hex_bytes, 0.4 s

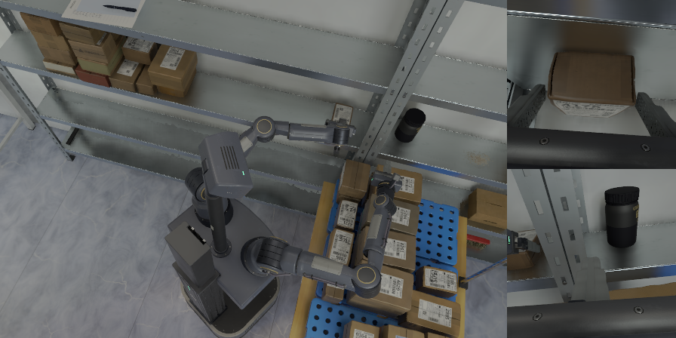R 585 1434 827, 26 20 94, 96 4 -27, 0. L 432 1513 1077, 21 67 71, -96 0 28, 108. Base. Camera 2583, 2 87 49, 100 -2 0

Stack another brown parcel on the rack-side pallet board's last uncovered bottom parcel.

800800800800800800FF37CC8009C6800800800052800800800
